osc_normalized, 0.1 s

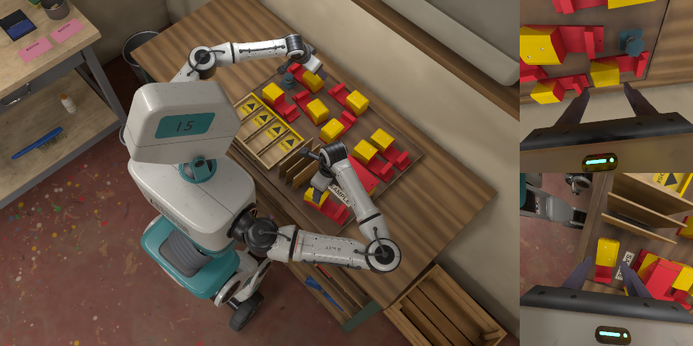R 345 -249 118, 0 0 -100, 100 5 0, 69. L 731 71 118, 50 -7 -87, 13 99 0, 83. Base. Camera -222 -484 1458, 33 29 -90, 64 -77 -2

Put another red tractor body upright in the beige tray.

[0.000, 0.001, -0.049, 0.000, 0.000, 0.000, -0.07, 0.000, 0.001, -0.048, 0.000, 0.000, 0.000, -0.29, 0.000, 0.000, 0.000]
